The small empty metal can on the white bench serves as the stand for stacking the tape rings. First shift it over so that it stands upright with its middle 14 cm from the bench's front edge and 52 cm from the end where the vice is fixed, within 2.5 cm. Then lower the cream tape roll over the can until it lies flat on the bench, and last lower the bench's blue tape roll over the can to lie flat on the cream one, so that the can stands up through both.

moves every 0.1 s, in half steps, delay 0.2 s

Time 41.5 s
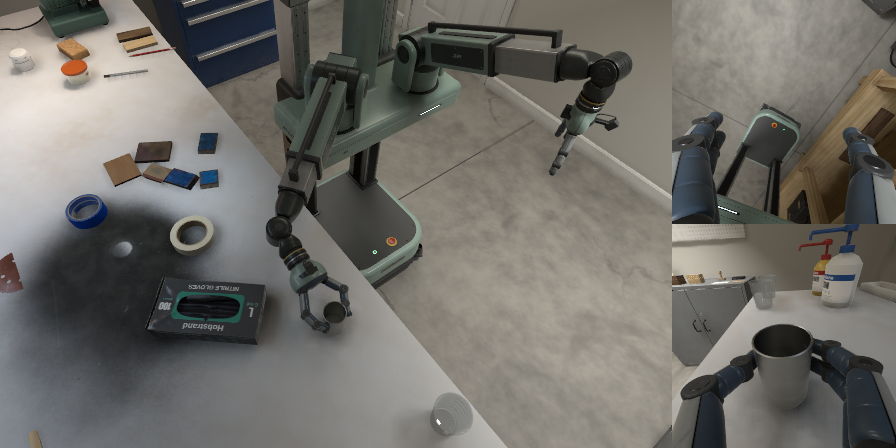C555 R501725347556526422419500441046t500467645i512530647m488531646e474704419 L647693452500600500456500410126t500575645i512426647m488426647e634642471

Rt500490500i500512500m500511500
Rt500478500i500523500m500521500
R500498500t500482500i500519500m500518500
hold
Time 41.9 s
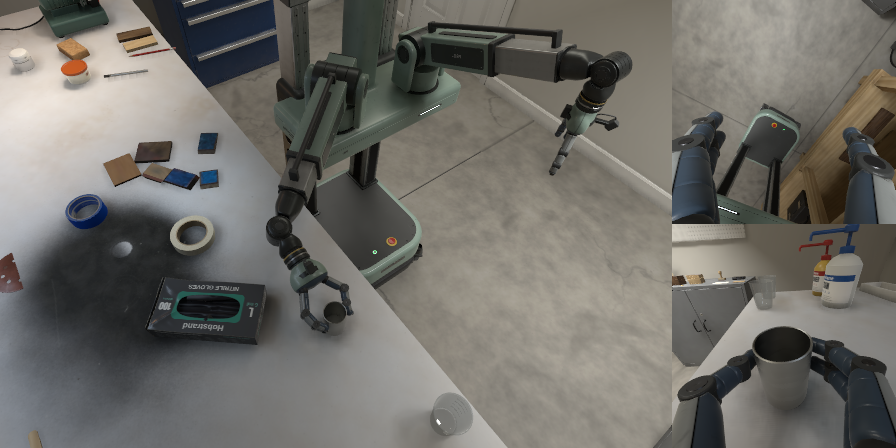C555 R501724347556526422419500441060t500461646i512537647m488538647e474704419 L647693452500600500456500410126t500575645i512426647m488426647e634642471

hold
R500486500t500497500i500503500m500503500
R500472500t500486500i500514500m500515500
R496446505502500501500t500481500i500521500m500521500
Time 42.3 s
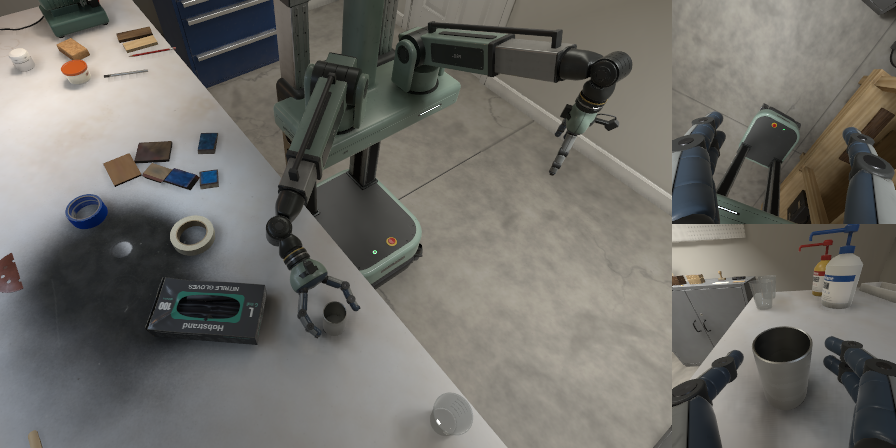C555 R501724347556526422419500441090t500445646i512553647m488553647e474703419 L647693452500600500456500410126t500575645i512426647m488426647e634642471

R485426511506502502500
R454420532515506510500
R424428553527512518500t500496500
R395448571536516523500t500498500
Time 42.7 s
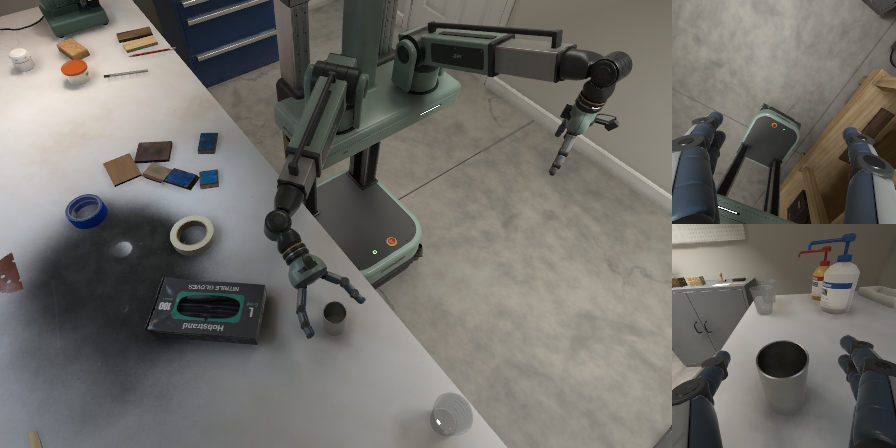C555 R500716348556528422419500442126t500427646i512573647m488573647e472694420 L647693452500600500456500410126t500575645i512426647m488426647e634642471

R382470578542520525500
R375488580543520526500 L500498500
R373496581545520525500
R373500581546520523500
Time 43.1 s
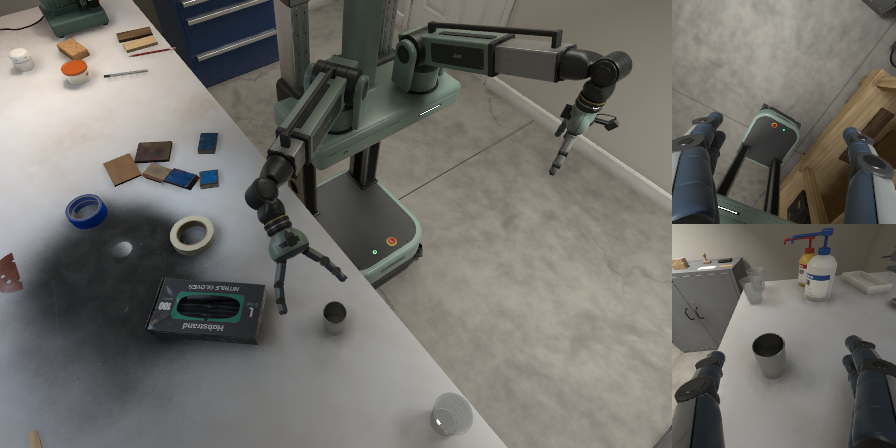C555 R483708359544549425414500449126t500425646i512574647m488574647e464678429 L647693452500600500456500410126t500575645i512426647m488426647e634642471

R373502581547520522500
R372504580547520522500
R372504580548520520500
R372506580550520519500
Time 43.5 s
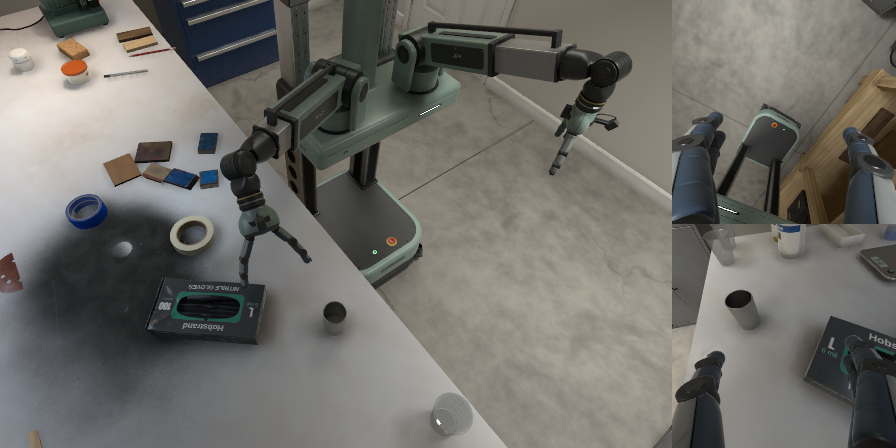C555 R462709372528572436409500459126t500425646i512574647m488574647e455668433 L647693452500600500456500410126t500575645i512426647m488426647e633642471

R373506579551518517500
R373506579551518517500
R373506579552518516500
R373508579551520514500
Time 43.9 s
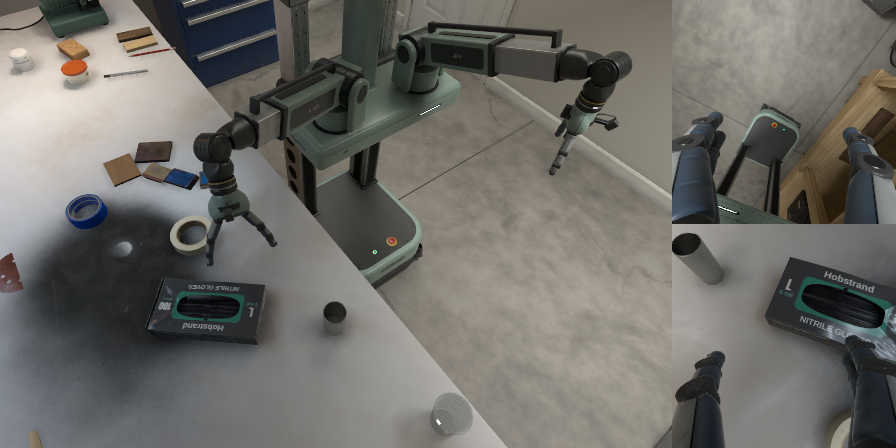C555 R440710386514589456405500470126t500425646i512574647m488574647e444661432 L647693452500600500456500410126t500575645i512426647m488426647e633642471

R377514577551518511500
R389522569546516510500
R403530559540514508500
R427536543532510506500
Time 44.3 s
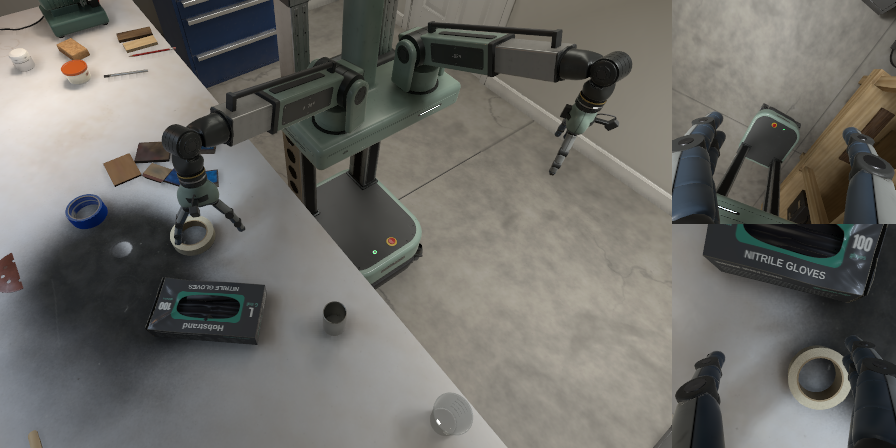C555 R419712399504598482402500480126t500425646i512574647m488574647e431659429 L647693452500600500456500410126t500575645i512426647m488426647e633642471

R450538531521508502500
R473530516
R488520508
hold
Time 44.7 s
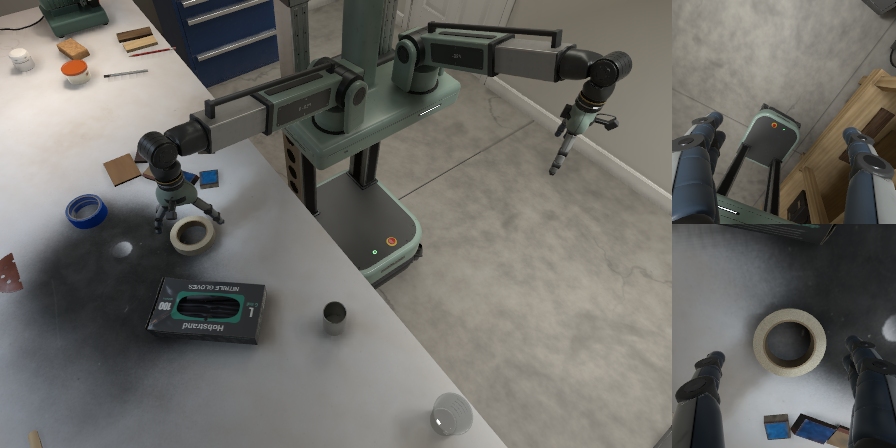C555 R407718407501600498401500487126t500425646i512574647m488574647e423663426 L647693452500600500456500410126t500575645i512426647m488426647e633642471

R500502500502500501500
hold
hold
hold
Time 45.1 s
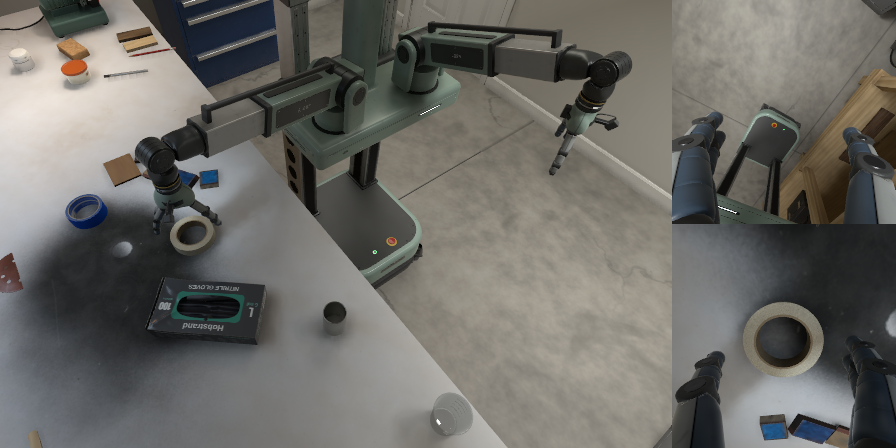C555 R406720408500600500401500487126t500425646i512574647m488574647e423664426 L647693452500600500456500410126t500575645i512426647m488426647e633642471

R502512501
R503528503
R503544503
R503552503
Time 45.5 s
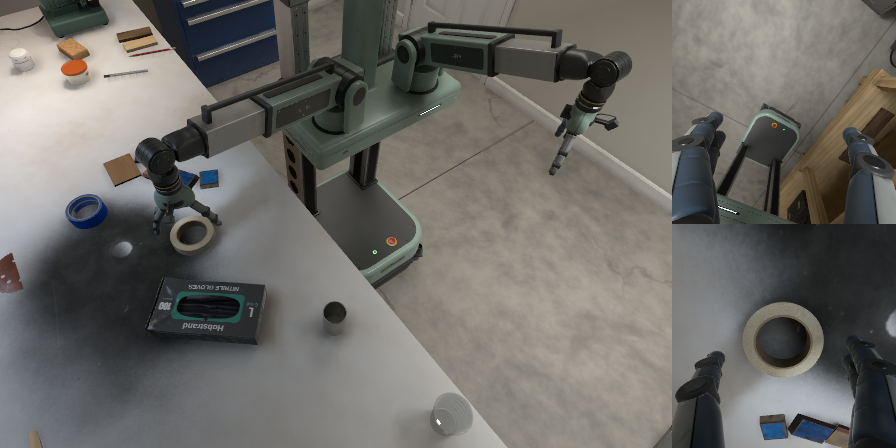C555 R406721407500600500401500487126t500425646i512574647m488574647e423665426 L647693452500600500456500410126t500575645i512426647m488426647e633642471

R503546500
R503536500
R503520500
hold
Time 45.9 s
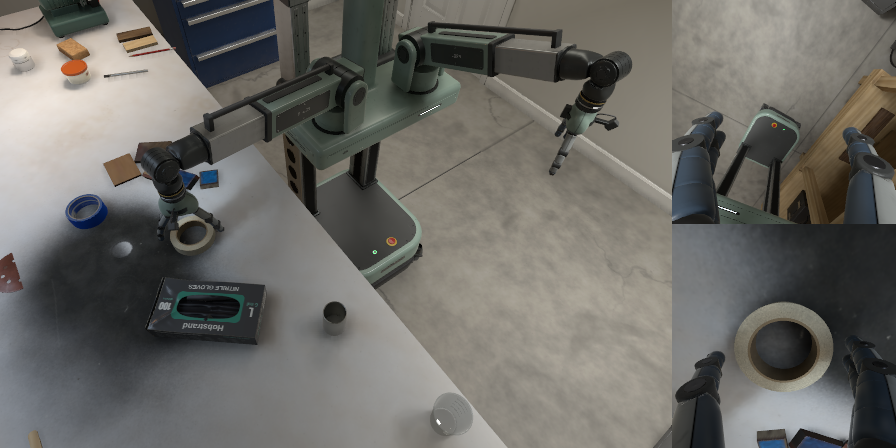C555 R406729408500600500401500487126t500425646i512574647m488574647e423672426 L647693452500600500456500410126t500575645i512426647m488426647e633642471

R500502500
hold
hold
R502498501t500512500i500488500m500488500
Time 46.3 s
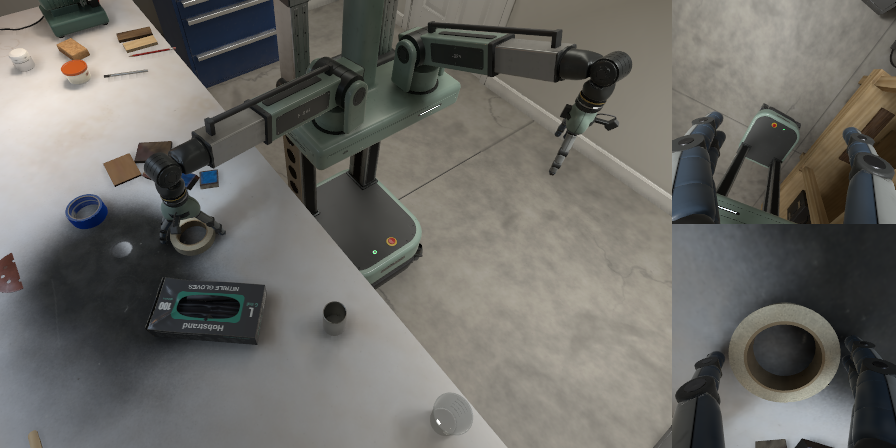C555 R406732408500600500401500487126t500425646i512574647m488574647e423673426 L647693452500600500456500410126t500575645i512426647m488426647e633642471

R502500501
Rt500511499i500490499m500489499
Rt500507499i500491499m500490499
Rt500507500i500489500m500489500
Rt500497501i500500501m500499501
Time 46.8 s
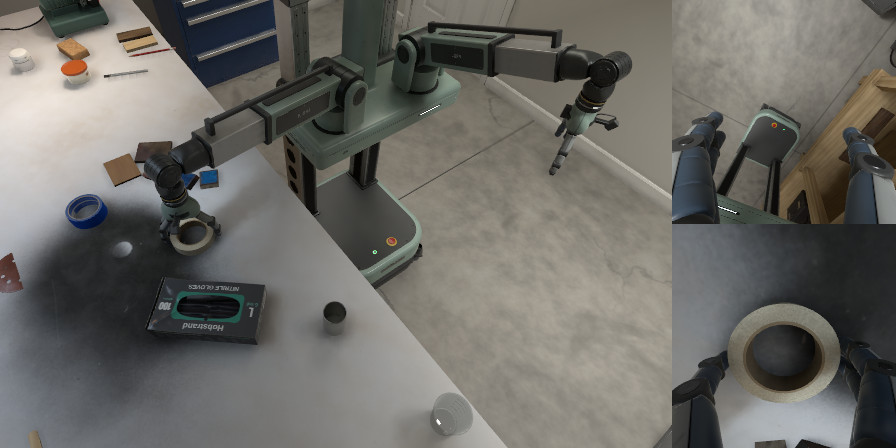C555 R406732408500600500401500487107t500437645i512561647m488561646e423673426 L647693452500600500456500410126t500575645i512426647m488426647e633642471

Rt500503502i500499501m500497501
Rt500510503i500495501m500493501
Rt500513503i500490501m500491501
Rt500514502i500488501m500488501
R500494500t500515501m500488501
R500484500
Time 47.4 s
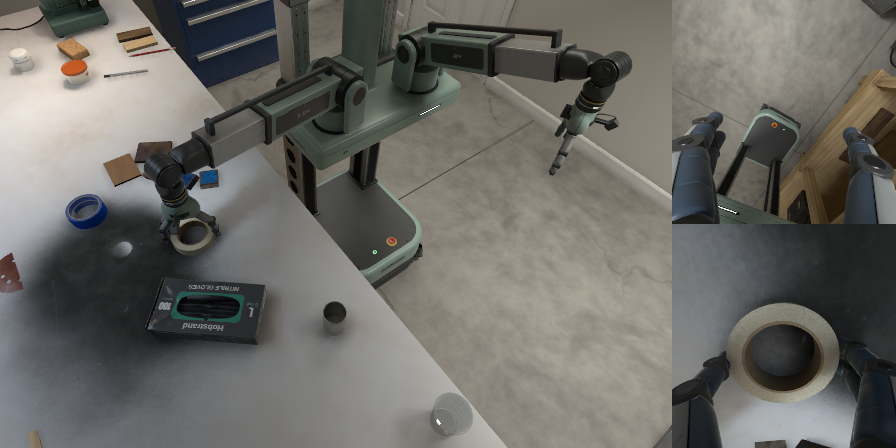C555 R406732408500600500401500487104t500437647i512558647m488559647e423673426 L647693452500600500456500410126t500575645i512426647m488426647e633642471

R503466500
R507444498i500488501
R519420490
R535402477
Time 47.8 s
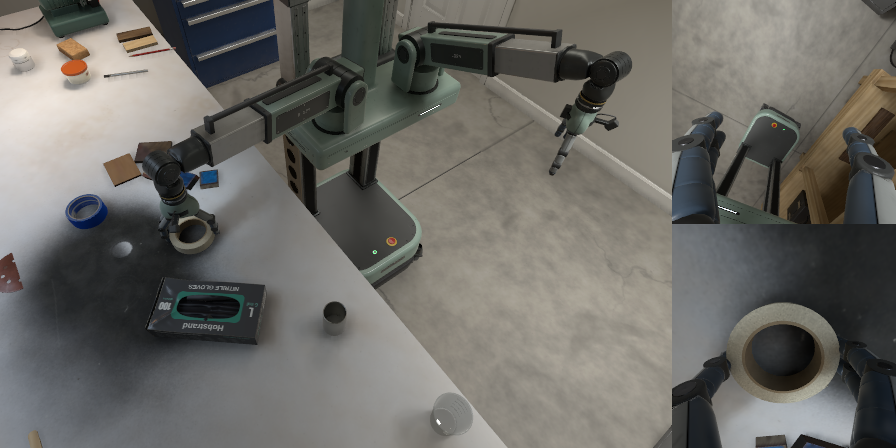C555 R406728408500600500401500487103t500438646i512558647m488559647e423670426 L647693452500600500456500410126t500575645i512426647m488426647e633642471

R558402463500502500500
R584416448500504500500
R603438438
R615458430500504500500
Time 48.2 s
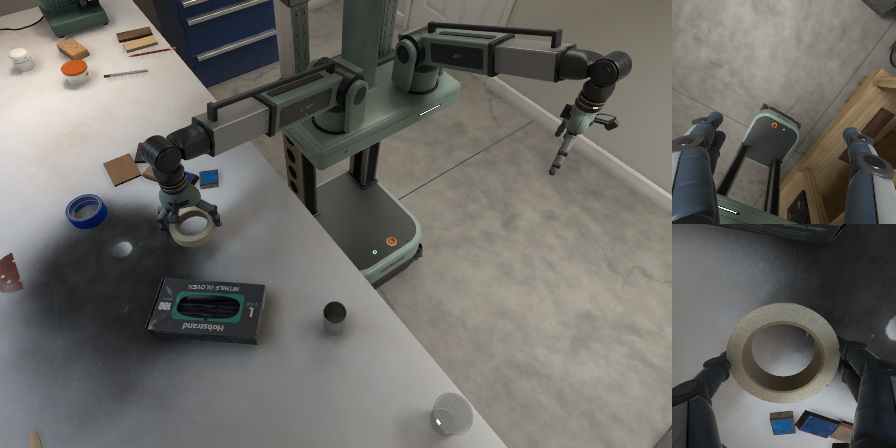C555 R414713402500600500401500488103t500438646i512558647m488559647e430658422 L647693452500600500456500410126t500575645i512426647m488426647e633642471

R619474425500504500500
R620486423500506500500
R620492423
R623494423498504499500
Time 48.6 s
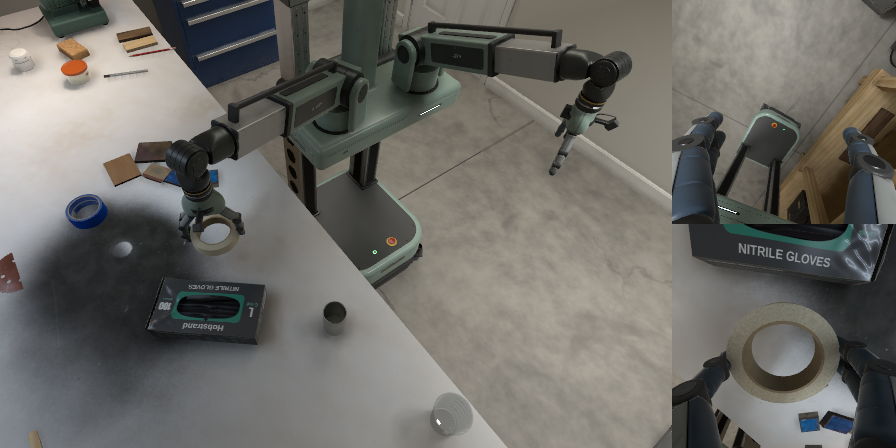C555 R433708390499600500400499490103t500438646i512558647m488559647e445653412 L647693452500600500456500410126t500575645i512426647m488426647e633642471

R623494423500504497500
R623494423500504497500
R621494425498506499500
R623494423
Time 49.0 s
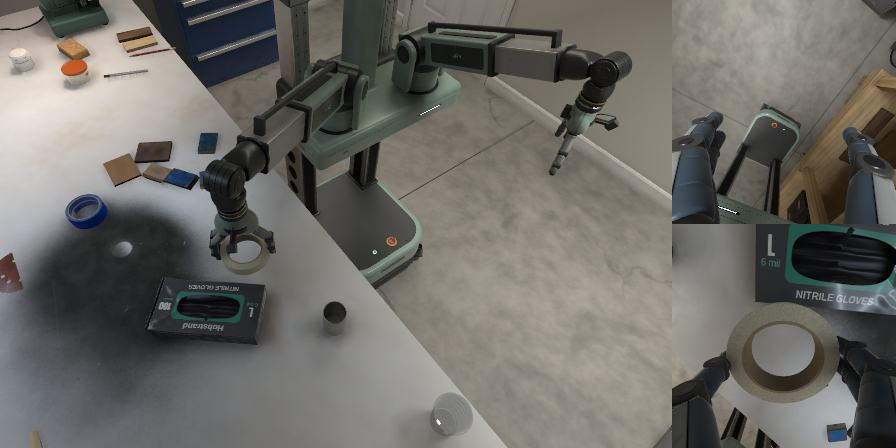C555 R453707378500600500400500493103t500438646i512558647m488559647e461653400 L647693452500600500456500410126t500575645i512426647m488426647e633642471

R623494423500504500500
R623494423500504500500
R621494425500504500500
R617496426498506499500
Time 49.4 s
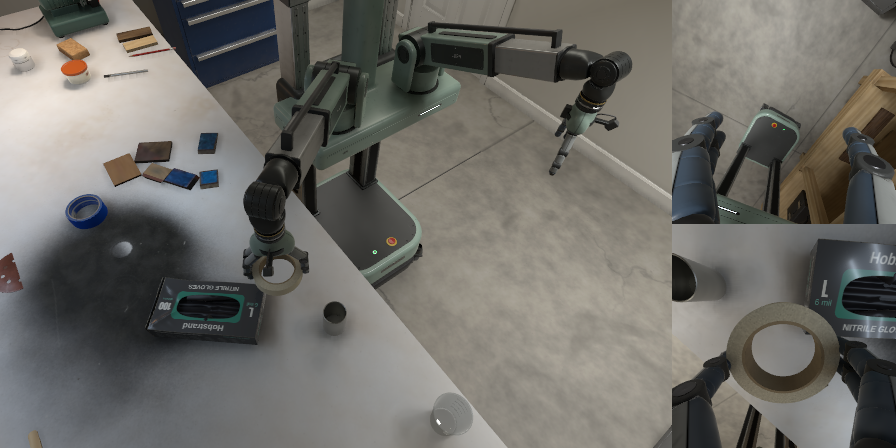C555 R473706365499600500400499496103t500438646i512558647m488559647e478652389 L647693452500600500456500410126t500575645i512426647m488426647e633642471

R611498431
R600500438498504499500
R582502449
R565504461
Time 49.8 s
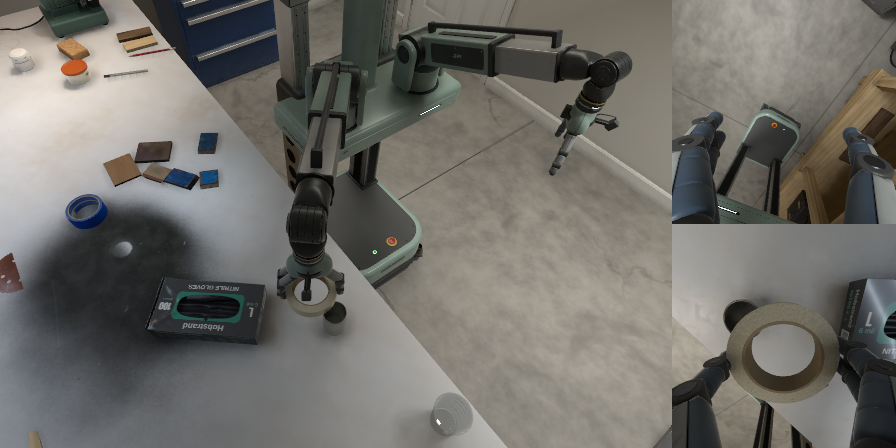C555 R492706353500600500400500498103t500438646i512558647m488559647e493651377 L647693452500600500456500410126t500575645i512426647m488426647e633642471

R543506474500502500500
R524506487
R511504493
R504502498498500499500
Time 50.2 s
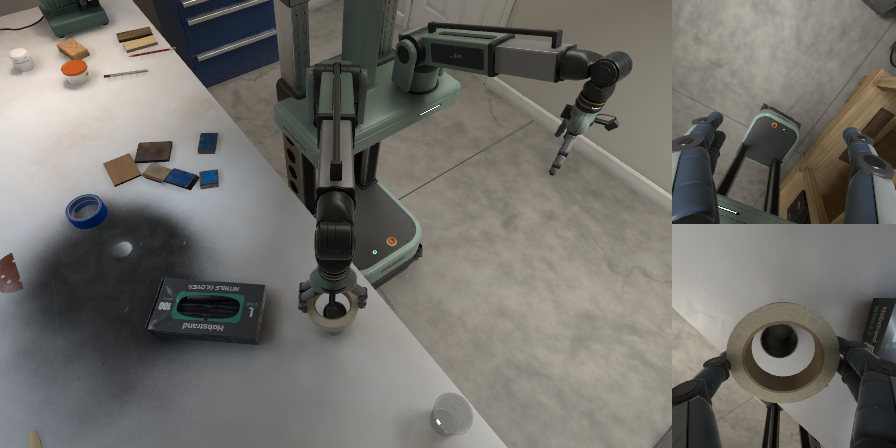C555 R500708348499600500400499500103t500438646i512558647m488559647e500652372 L647693452500600500456500410126t500575645i512426647m488426647e633642471

hold
hold
hold
R500504503
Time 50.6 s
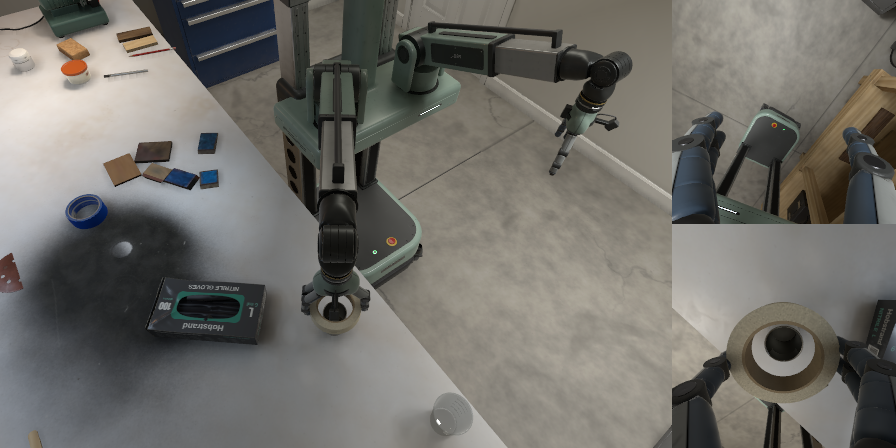C555 R501708347500600500400500500103t500438646i512558647m488559647e501653372 L647693452500600500456500410126t500575645i512426647m488426647e633642471

R500514503
R502532501
R500548500
R500564500
R500572500
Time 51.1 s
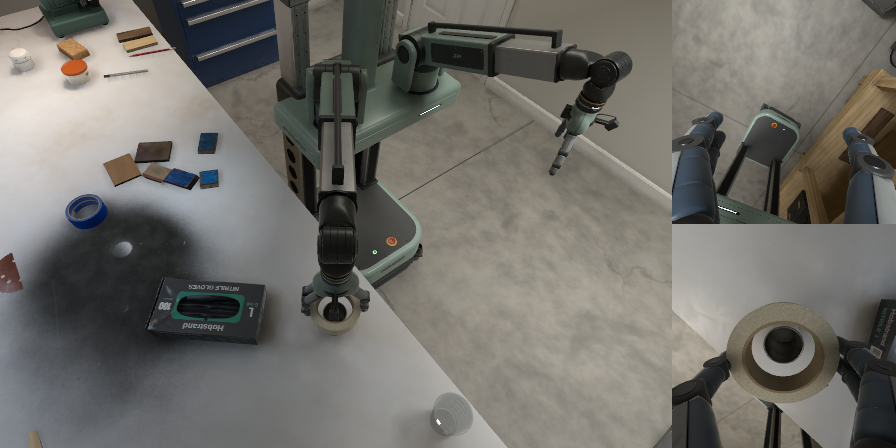C555 R501712347500600500400500500103t500438646i512558647m488559647e500657372 L647693452500600500456500410126t500575645i512426647m488426647e633642471

R500572500
R502568501
R502558501
R502544501
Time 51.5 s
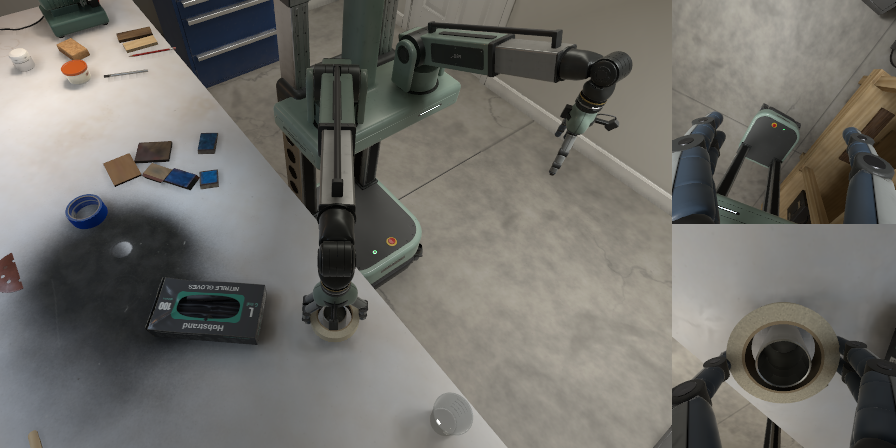C555 R501723347500600500400500500103t500438646i512558647m488559647e500667372 L647693452500600500456500410126t500575645i512426647m488426647e633642471

R502528501
R500516503
hold
hold
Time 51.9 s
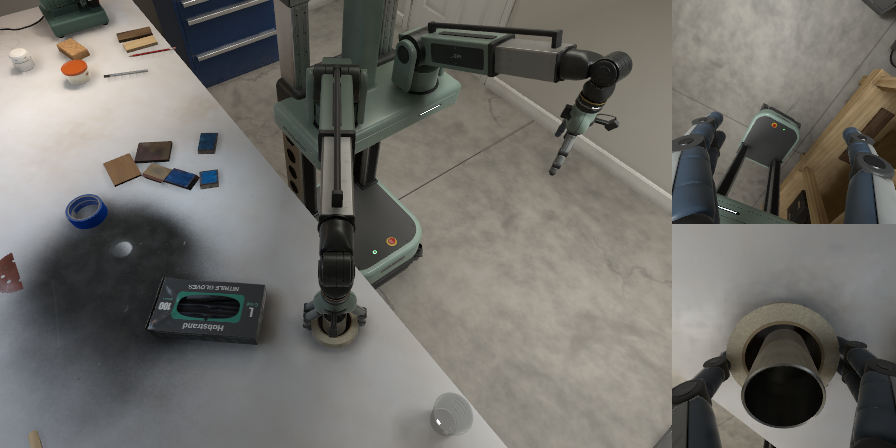C555 R501731347500600500400500500103t500438646i512558647m488559647e501672373 L647693452500600500456500410126t500575645i512426647m488426647e633642471

R500498500
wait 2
Rt500507501i500494501m500494501
R500496500t500499500i500500501m500500501
Rt500498500i500502500m500502500
Rt500496500i500504500m500504500
R502496501t500491500i500511500m500511500
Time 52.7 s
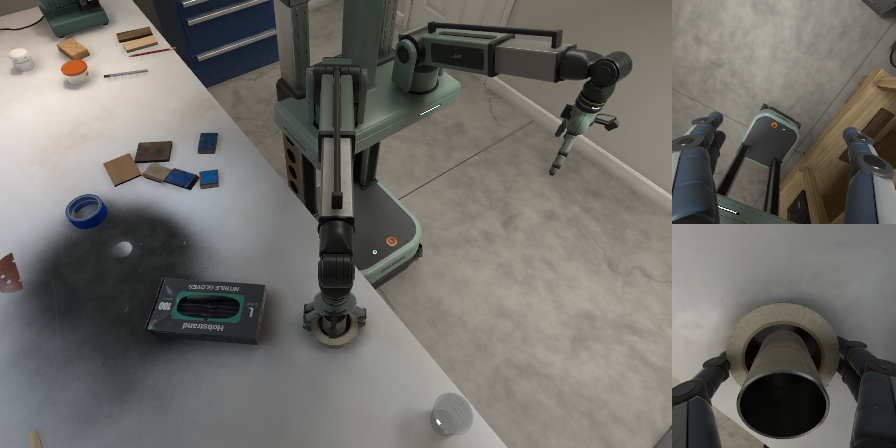C555 R501732347500600500400500500106t500436646i512559647m488560647e500673373 L647693452500600500456500410126t500575645i512426647m488426647e633642471

Rt500490500i500514499m500513500
hold
hold
R500496500
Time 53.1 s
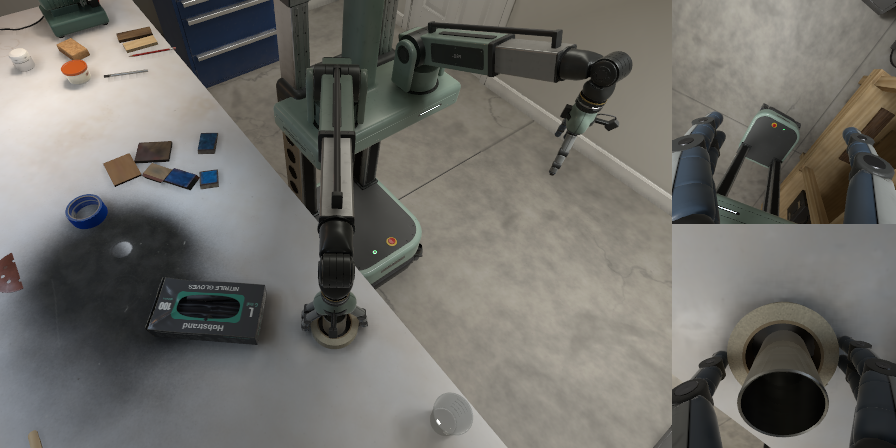C555 R501731347500600500400500500126t500427646i512572647m488572647e501673373 L647693452500600500456500410126t500575645i512426647m488426647e633642471

R499486502
R499470502
R499442502
R493416505500502500500
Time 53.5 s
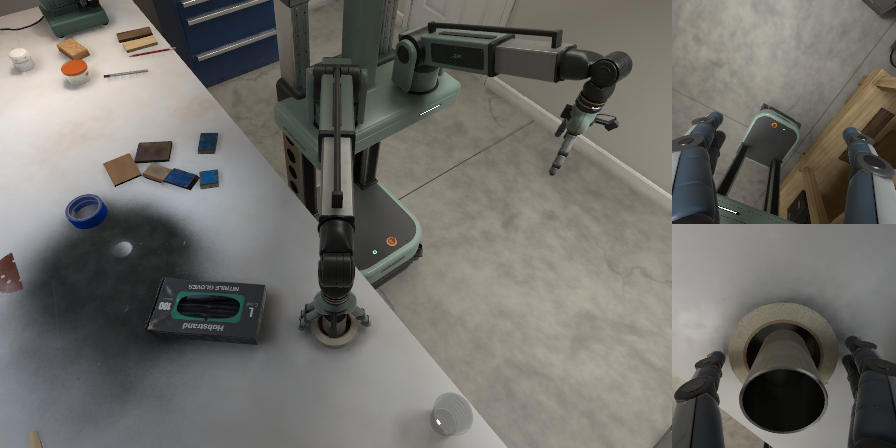C555 R501730347500600500400500500126t500425646i512574646m488574647e500671373 L647693452500600500456500410126t500575645i512426647m488426647e633642471

R467398517500506500500
R436392532497512500500
R400412549494518500500
R375438561494524500500
